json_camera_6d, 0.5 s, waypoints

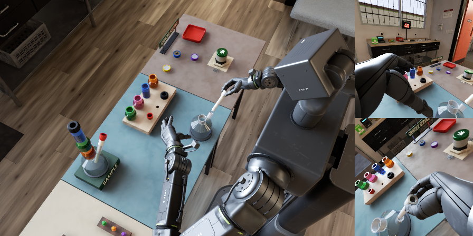R 211 -110 1345, -75 64 15, -28 -53 80, 14, tips 13 27 104, 20 53 105, 5 54 105, -9 35 47, -18 35 43. L 8 36 1145, 39 -23 89, 70 70 -12, 81, tips 13 10 103, 18 -89 104, 3 -90 105, -11 -90 102, -24 -88 86. Base. Camera 1257, 0 -52 -85
{"right": {"position": [0.211, -0.110, 1.345], "rotation": [-0.596, -0.558, -0.578, -0.284, -0.526, 0.801], "gripper": 0.014, "thumb": [0.013, 0.027, 0.104], "index": [0.020, 0.053, 0.105], "middle": [0.005, 0.054, 0.105], "ring": [-0.009, 0.035, 0.047], "little": [-0.018, 0.035, 0.043]}, "left": {"position": [0.008, 0.036, 1.145], "rotation": [0.598, -0.673, -0.434, 0.702, 0.702, -0.121], "gripper": 0.081, "thumb": [0.013, 0.010, 0.103], "index": [0.018, -0.089, 0.104], "middle": [0.003, -0.090, 0.105], "ring": [-0.011, -0.090, 0.102], "little": [-0.024, -0.088, 0.086]}, "base": [0.000, 0.000, 0.000]}

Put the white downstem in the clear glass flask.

{"right": {"position": [0.202, -0.098, 1.351], "rotation": [-0.628, -0.523, -0.576, -0.277, -0.541, 0.794], "gripper": 0.000, "thumb": [0.015, 0.050, 0.094], "index": [0.018, 0.040, 0.100], "middle": [0.005, 0.041, 0.099], "ring": [-0.009, 0.035, 0.047], "little": [-0.018, 0.035, 0.043]}, "left": {"position": [0.008, 0.035, 1.145], "rotation": [0.601, -0.670, -0.437, 0.696, 0.707, -0.126], "gripper": 0.081, "thumb": [0.013, 0.010, 0.103], "index": [0.018, -0.089, 0.104], "middle": [0.003, -0.089, 0.105], "ring": [-0.011, -0.090, 0.102], "little": [-0.024, -0.088, 0.086]}, "base": [0.000, 0.000, 0.000]}
